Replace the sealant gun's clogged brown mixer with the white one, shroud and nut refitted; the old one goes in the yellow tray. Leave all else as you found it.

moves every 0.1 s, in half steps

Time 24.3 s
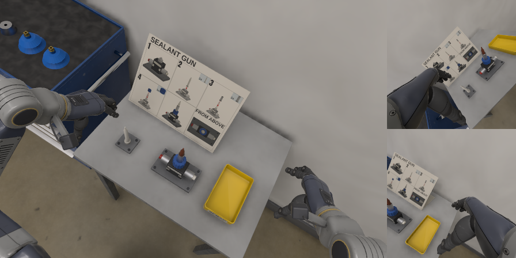C562 R580651285479596518541493591096t515488623i521606624m504606625r487607622l472604602e581667206 L459660327500600500429500429096t515512623i521394624m504394625r487393622l472396602e393663280

R500498496 L500498496
R500494496 L500494496
R500484496e500486500 L500484496e502486502
R500472496e500472500 L500470498e502472502
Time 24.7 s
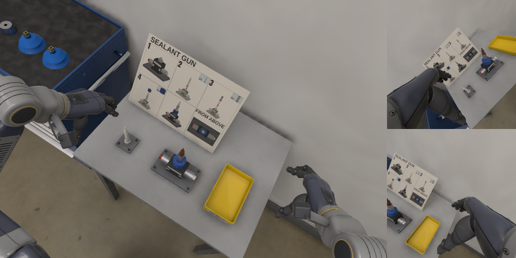C562 R580648285479596517541493591096t515488623i521606624m504606625r487607622l472604602e581665206 L459658327500600500429500429096t515512623i521394624m504394625r487393622l472396602e393661280

R500458496e500460500 L500458496e502460502
R500450496e498452502 L500450496e502454504
R500448496e498450504 L500446496e502450504
R500456496e500458502 L500456496e502458502
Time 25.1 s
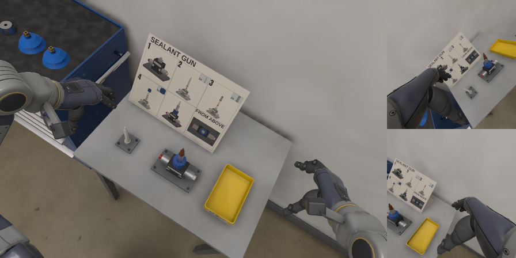C562 R580638284479596517541493591096t515488623i521606624m504606625r487607622l472604602e581655207 L459647327500600500429500429096t515512623i521394624m504394625r487393622l472396602e394651280

R500464496e500466500 L500464496e502466502
R500464498e500466500 L500464498e502464502
R500466498e500468500 L502466496e502468502
R500468496e498470500 L500468496e502470502
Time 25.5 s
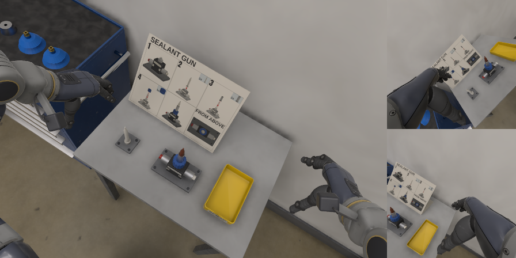C562 R580630285479596517541493591096t515488623i521606624m504606625r487607622l472604602e581647207 L459640327500600500429500429096t515512623i521394624m504394625r487393622l472396602e394644280

R500464496e498464500 L500462496e502464502
R500458496e500458500 L500456496e502456502
R500460496e500460500 L500458496e500460500
R500460496e500462500 L500460496e500460500
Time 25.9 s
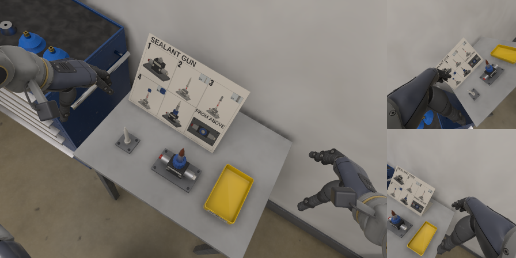C562 R580622285479596517541493591096t515488623i521606624m504606625r487607622l472604602e581639206 L459631327500600500429500429096t515512623i521394624m504394625r487393622l472396602e394635280

R500464496e500466500 L500464496e502466502
R500474496e500474498 L500474496e500474500
Le500486498
hold
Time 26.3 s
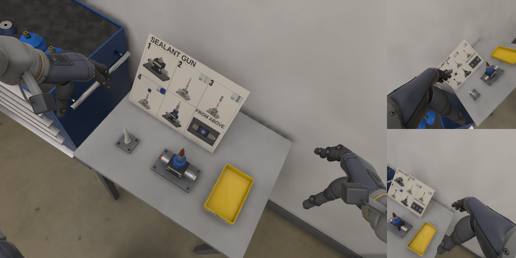C562 R580617285479596517541493591096t515488623i521606624m504606625r487607622l472604602e581633206 L459627327500600500429500429096t515512623i521394624m504394625r487393622l472396602e393629280

hold
hold
hold
hold
B503506505
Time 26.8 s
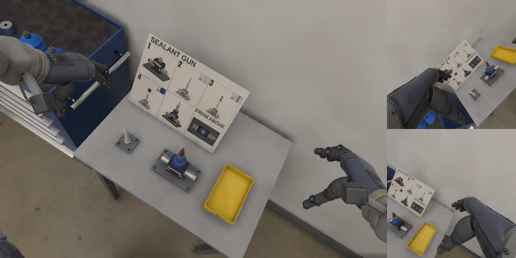C562 R580618285479596517541493591096t515488623i521606624m504606625r487607622l472604602e581633206 L459627327500600500429500429096t515512623i521394624m504394625r487393622l472396602e393629280

B508518514
B514530523
B519540530
B522547536
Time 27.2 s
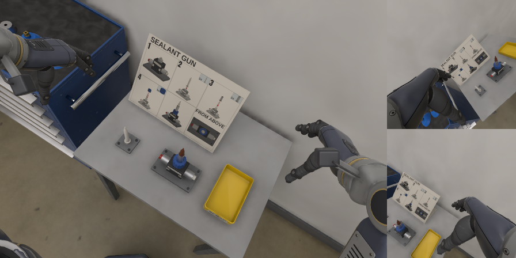C562 R573617298477596517537492593096t515488623i521606624m504606625r487607622l472604602e575633225 L449626334499600501433500426096t515512623i521394624m504394625r487393622l472396602e383629287

B523552540
B523553540
B522550538
B520543534
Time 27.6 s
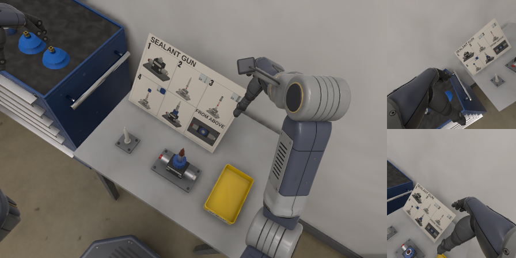C562 R543618338476596513524493597096t515488623i521606624m504606625r487607622l472604602e559633260 L416627358500600499443500418096t515512623i521394624m504394625r487393622l472396602e361629298

L505494490 B516535528
B511525519
B506513510
hold
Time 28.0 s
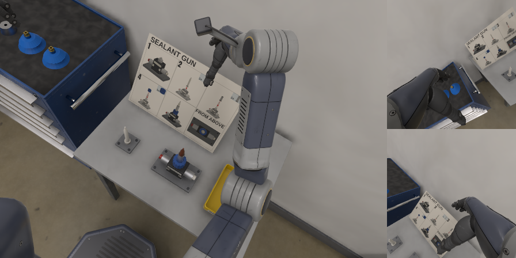C562 R528618354475596511518493598096t515488623i521606624m504606625r487607622l472604602e550634277 L401628366500600499449500414096t515512623i521394624m504394625r487393622l472396602e349629302

hold
hold
hold
hold
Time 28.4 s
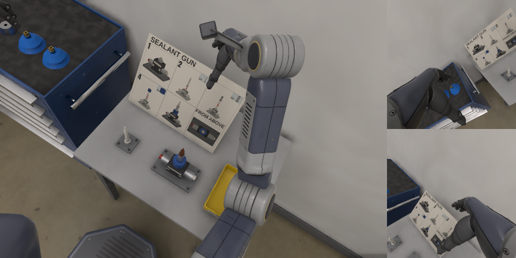C562 R530617352475596512518492598096t515488623i521606624m504606625r487607622l472604602e550633277 L402626364500600500449500414096t515512623i521394624m504394625r487393622l472396602e349629302

hold
hold
hold
hold
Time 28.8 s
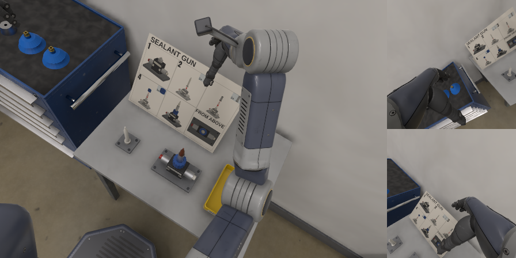C562 R529618354475596512518493598096t515488623i521606624m504606625r487607622l472604602e550633277 L401627365500600500449500414096t515512623i521394624m504394625r487393622l472396602e349629302

hold
Rm500498500
Ri498500500m500481499r500489501l500498501
Ri496500500m500456485r500458494l502476507
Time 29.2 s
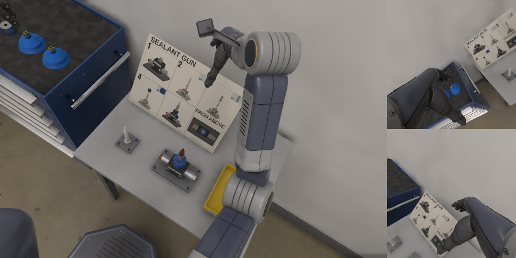C562 R530618353475596512518493598096t515488623i521606624m504605625r487607622l472604602e550633277 L402627365500600500449500414096t515512623i521394624m504394625r487393622l472396602e349629302

Ri495500500m502444462r502436467l506446496
Rm502457456r503448447l507438468 L502498496
Ri498500500m502481468r502475453l504461454
Rl502487462
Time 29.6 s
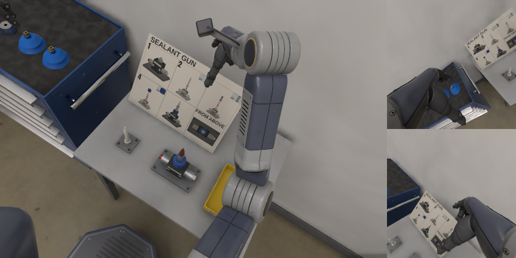C562 R529618353475596512518493598071t515488623i516604624m506544582r490540574l478538577e550633277 L402627365500600500449500414096t515512623i521394624m504394625r487393622l472396602e349629302

Rm500499494r500500493l500501483
Rm500500495r500501497
Rr500500498l501500498 Lm500502500
Rr500500499 Li498500500m500519499r500511501l500502501
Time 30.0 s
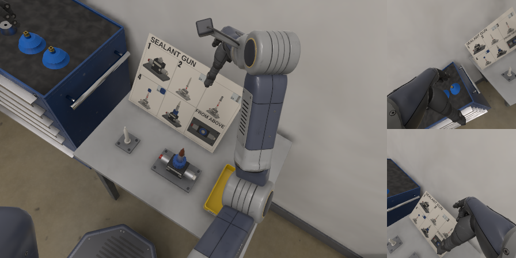C562 R529618353475596512518493598072t515488623i516605624m506544575r490540567l478539561e550633277 L402627365500600500449500414096t515512623i521394624m504394625r487393622l472396602e349629302

Li496500500m500544485r500542494l502524507
Li495500500m501556462r502564467l506554496
Lm502543456r503553448l507562468
Li498500500m502519468r502525453l504539454
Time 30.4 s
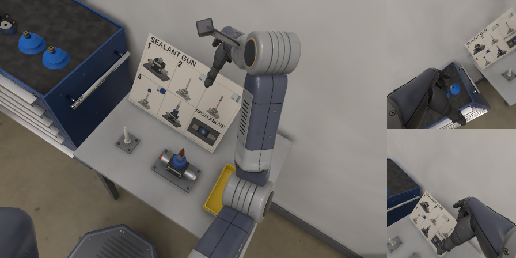C562 R529618353475596512518493598072t515488623i516605624m506544574r490540566l479539560e550633277 L402627365500600500449500414074t515512623i516395624m505452592r489456592l477449599e349629302

Ll502513465
Lm501501494l501500485
Lt500499500i500501500m500500495r500499497l501500493
L514514495498496496500t500491501i500509501
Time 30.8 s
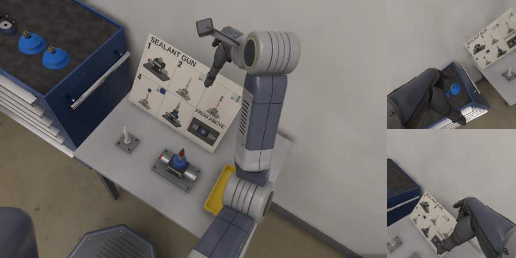C562 R529618353475596512518493598072t515488623i516605624m506544574r490540566l479539560e550633277 L402627365500600500449500414072t515512623i516395624m506457577r490460568l479462563e349629302

L532538494496490492500t500488501i500511501
L550562493495484486500t500485501i500515501
L562580490493478482500t500487500i500514500e510560495
L567588490493476480500t500487500i500513500e514564493
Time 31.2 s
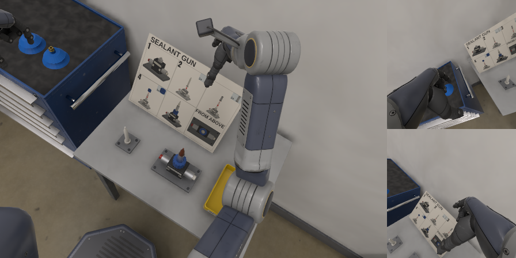C562 R529618353475596512518493598072t515488623i516605624m506544574r490540566l479539560e550633277 L412640364510599496459500409047t515496624i516412625m506456574r490459566l479461559e351639302

R500498496 L567588490493476480500t500487500i500511500e520568495
L569588490495478482500t500490500i500508500m500500499r500500499e526572494
L569590490495480482500t500498500i500503500m500501500r500501500e529572490
L566590490497480482500t500498500i500501500m500501500e533574486
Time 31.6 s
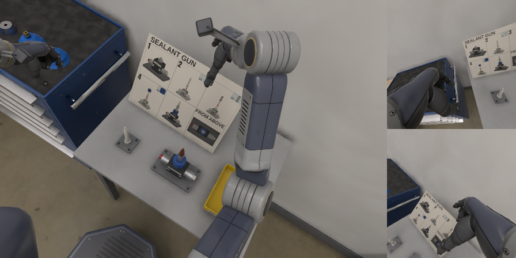C562 R529617353475596512518493598072t515488623i516605624m506544574r490540566l479539560e550633277 L428660363525597494476500403030t515484624i516423625m506456574r490460566l479461559e356655300

L564590490497482484500t500492499i500510499m500500499r500500499e537574480
L547580489497484490500t500498500i499501500m500499500r500499500e533564476
L523568491500486496500t500493499i500507499m500499499r500499499e526552468
Re485508509 L506546496502490498500t500503500i500495500m500500501r500500501e516534473
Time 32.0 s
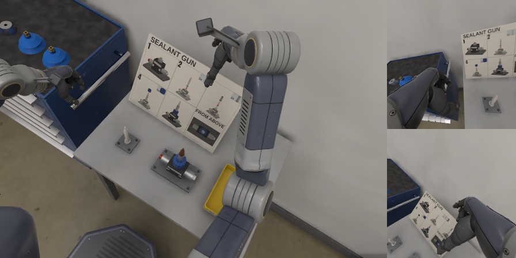C562 R529618353475596512518493598072t515488623i516605624m506544574r490540566l479539560e550633277 L438679361534594495488500401024t515480624i515427625m506456574r490460566l479461559e363669294

Re459518523 L500518496
Re440522532
Re438518530
Re436510528
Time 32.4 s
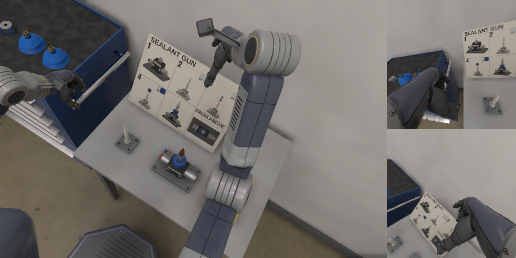C562 R529617353475596512518493598072t515488623i516605624m506544574r490540566l479539560e538637283 L438681361534594497490500401027t515482624i516424625m506457574r490460566l479461559e364671292

Re433504526
R502498496e433500522
Re433494520
Re433488518
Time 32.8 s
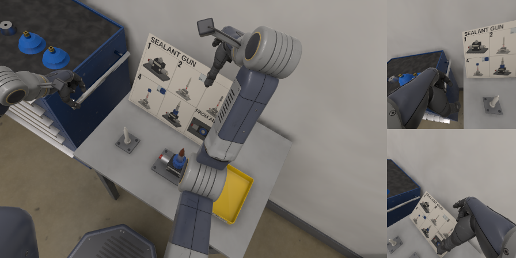C562 R529618353474596512518493598072t515488623i516605624m506544574r490540566l479539560e524637288 L438681361534594497490500401028t515483624i516423625m506457574r490460566l479461559e364671292

Re435486514 L500498498
Re439480512
Re438472510
Re434468506
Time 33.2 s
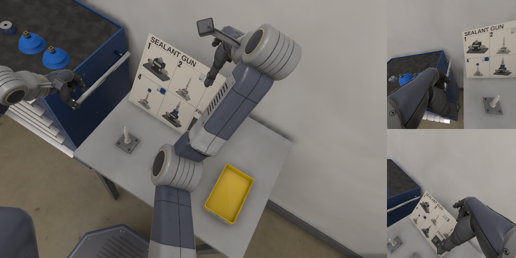C562 R529618353474596512518493598072t515488623i516605624m506544574r490540566l479539560e509633291 L438681361534594497490500401028t515483624i516423625m506457574r490460566l479461559e364671292

Re438462504
Re440458500
Re446454497
R502498496e447452491
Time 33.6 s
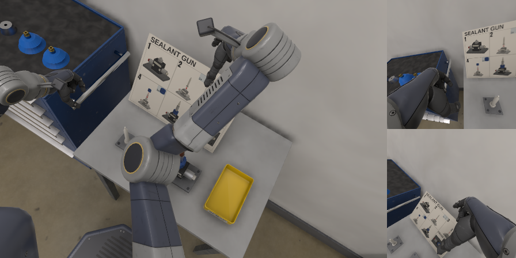C562 R529618353474596512518493598072t515488623i516605624m506544574r490540566l479539560e496624291 L438681361534594497490500401028t515483624i516423625m506457574r490460566l479461559e364671293

Re451450489
Rt500502500i500499500e453444485
R495510488502518500500t500510501i500491501e445478483
R489528477502542502500t500512501i500489501e431528480
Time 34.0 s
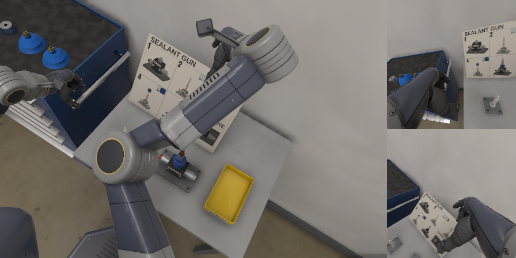C562 R529618353475596514523492597067t515491624i516602624m506544574r490540566l479539560e484615288 L438681361534594497490500401028t515483624i516423625m506457574r490460566l479461559e364671292

R484540469502556504500t500515501i500484501e426562477
R482540467502560504500t500507501i500494501e430566468
R482542469502560506500t500511501i500488501m500500499r500501499l500500499
R484542471504558506500t500505500i500496500m501500500r500501500
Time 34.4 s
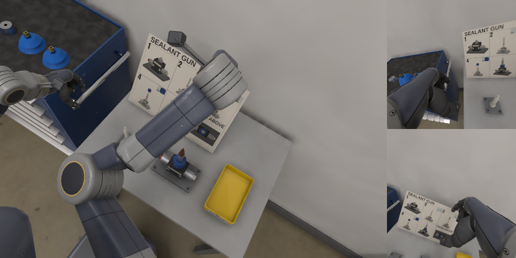C562 R525628347480595525563492578047t515504625i516589626m506544574r490540566l479539560e469628281 L438681361534594497490500401028t515483624i516423625m506457574r490460566l479461559e364670292

R486542471504558504500t500510500i500490500m500500499r500500499
R484542469502560504500t500497499i500502499
R480542469502560506500t500499500i500502500m500500501r500500501
R480544471504558506500m500500501r500500501
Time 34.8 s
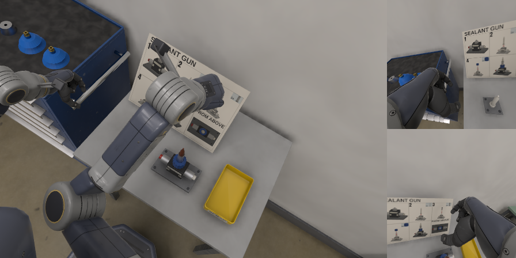C562 R522637341490593535591493542041t515508625i516585625m506544574r490540565l479539559e460643271 L438681361534594497490500401028t515483624i516423625m506457574r490460566l479461559e364670292

R480546469504558504500l500500501e480546463
R480548469502560504500e482538467
R478548469504560504500e490534473
R478548469504560502500e497530476
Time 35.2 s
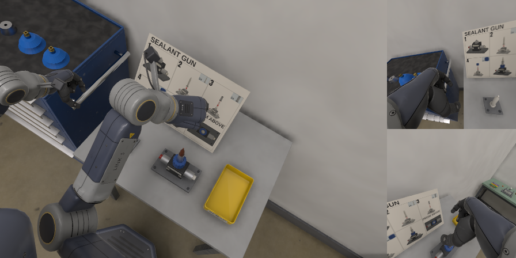C562 R518647336503592539600495503042t515508625i516586626m506544574r490540566l478539560e457653263 L438681361534594497490500401028t515483624i516423625m506457574r490460566l479461559e364671293

R480550467504560502500e499524480
R478552467506560502500e501520486
R478554467506560502500e495510488
R478556467506558502500e481488487
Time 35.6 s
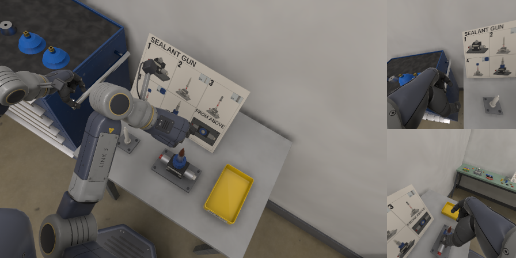C562 R513660328523590537588497453042t515508625i516586626m506544574r490540566l478539560e456657259 L438681361534594497490500401028t515483624i516423625m506457574r490460566l479461559e364671293

R478560467506558500500e473470490
R478566469506560500500e476460497
R480574475504558500500e485458509
R485582481504554500500e497464520
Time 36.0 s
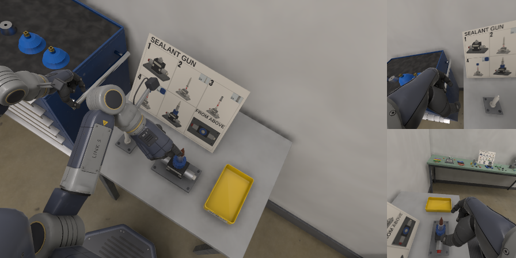C562 R509675322538589527560499420042t515508625i516586626m506544574r490540566l478539560e451650258 L438681361534594497490500401028t515483624i516423625m506457574r490460566l479461559e364671293

R491588489504548500500e516486529
R498590494502540502500e532506534
R502584496500532502500e536512534
R502570498500526502500e534508530
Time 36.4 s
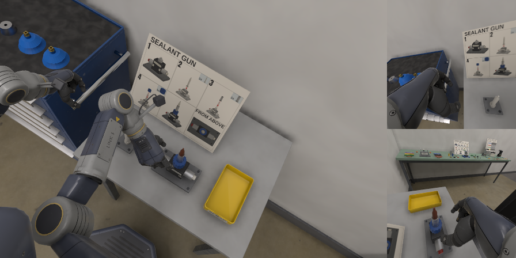C562 R508692321544588516534500406042t515508625i516586626m506544574r490540566l478539560e456650265 L438681362534594497490500401028t515483624i516423625m506457574r490460566l479461559e364671293

R500544498502516502500
hold
R500500496
R500498496500500500500
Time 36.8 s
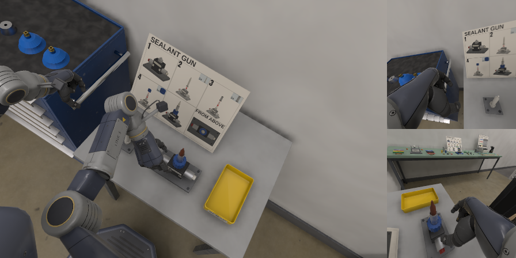C562 R508700321545588512525500403042t515508625i516586626m506544574r490540566l478539560e459650267 L438681361534594497490500401028t515483624i516423625m506457574r490460566l479461559e364671293

hold
hold
hold
hold
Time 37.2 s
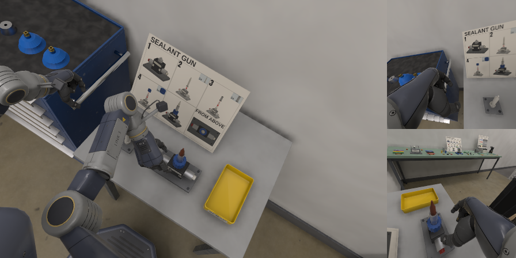C562 R508700321546588512525500403042t515508625i516586626m506544574r490540566l478539560e459650267 L438681361534594497490500401028t515483624i516423625m506457574r490460566l479461559e364671293

hold
R502498496 L500498494
R502498496
L502498496
hold
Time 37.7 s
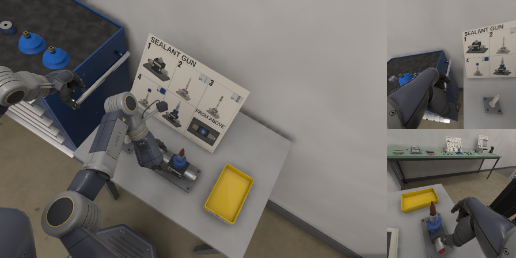C562 R508700320546588512525500403042t515508625i516586626m506544574r490540566l478539560e459651267 L438681361534594497490500401028t515483624i516423625m506457574r490460566l479461559e364671292

Rt500499500
R510510499t500503500i500496500
R524524501
R534532502
R536534506t500502500i500498500
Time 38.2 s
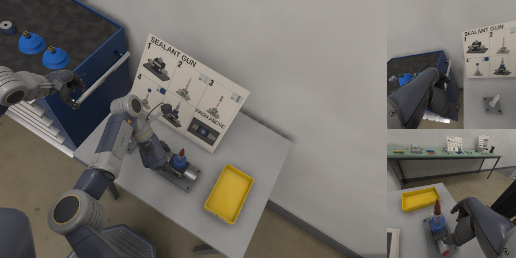C562 R511704321546588511525500403038t515510625i516582626m506544574r490540566l478539560e462653268 L438681361534594497490500401028t515483624i516423625m506457574r490460566l479461559e364671293

R534534506t500502500i500496500m500500499r500500499l500500499
R532532504t500498500i499500500m500499500
R522522501t500502499i500496499m500500499
Rt500501500i500501500m500500501l501500500
